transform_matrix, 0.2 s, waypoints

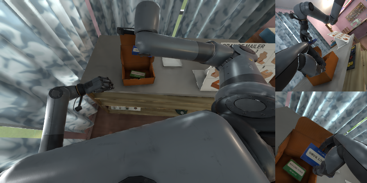R 524 -143 1026, 6 -1 -100, 93 -37 6, 50, tips 17 12 123, 26 78 124, 6 78 124, -15 79 121. L 420 70 885, 16 -67 -73, -14 71 -69, 0, tips 16 -41 123, 24 -52 125, 6 -51 125, -13 -51 121. Base. Head -14 62. Camera 113 -16 1353, 46 -11 -88, -24 -97 0
right matrix: 0.370 0.927 0.058 0.524 0.929 -0.371 -0.008 -0.143 0.014 0.057 -0.998 1.026; gripper: 0.050; thumb: 0.017 0.012 0.123; index: 0.026 0.078 0.124; middle: 0.006 0.078 0.124; ring: -0.015 0.079 0.121
left matrix: -0.976 -0.142 0.163 0.420 -0.215 0.714 -0.666 0.070 -0.021 -0.685 -0.728 0.885; gripper: 0.000; thumb: 0.016 -0.041 0.123; index: 0.024 -0.052 0.125; middle: 0.006 -0.051 0.125; ring: -0.013 -0.051 0.121
base: 0.000 0.000 0.000
head: -0.246 1.081

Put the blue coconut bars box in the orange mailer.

right matrix: 0.403 0.914 0.047 0.517 0.915 -0.402 -0.016 -0.121 0.004 0.050 -0.999 0.976; gripper: 0.035; thumb: 0.017 0.027 0.121; index: 0.026 0.071 0.123; middle: 0.006 0.073 0.123; ring: -0.015 0.077 0.121
left matrix: -0.976 -0.142 0.163 0.420 -0.215 0.714 -0.667 0.070 -0.022 -0.686 -0.727 0.885; thumb: 0.017 -0.043 0.122; index: 0.024 -0.050 0.124; middle: 0.006 -0.050 0.124; ring: -0.013 -0.052 0.121
